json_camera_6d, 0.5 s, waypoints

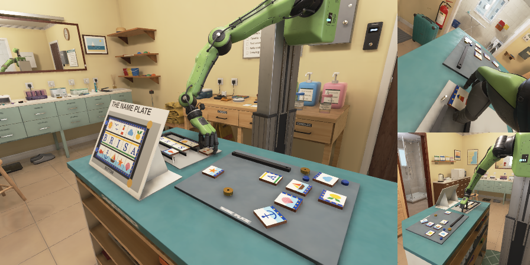R 39 69 880, 2 95 30, 66 21 -72, 42, tips 15 7 124, 15 85 125, 7 44 72, -10 40 64. Base. Camera 367, -3 -95 -32
{"arm": {"position": [0.039, 0.069, 0.880], "rotation": [0.747, -0.217, 0.629, 0.665, 0.212, -0.716], "gripper": 0.042, "thumb": [0.015, 0.007, 0.124], "index": [0.015, 0.085, 0.125], "middle": [0.007, 0.044, 0.072], "ring": [-0.010, 0.040, 0.064]}, "base": [0.000, 0.000, 0.000]}

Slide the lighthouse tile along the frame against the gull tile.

{"arm": {"position": [0.033, 0.061, 0.884], "rotation": [0.760, -0.226, 0.609, 0.647, 0.351, -0.677], "gripper": 0.042, "thumb": [0.015, 0.008, 0.124], "index": [0.015, 0.085, 0.125], "middle": [0.007, 0.044, 0.074], "ring": [-0.010, 0.040, 0.065]}, "base": [0.000, 0.000, 0.000]}
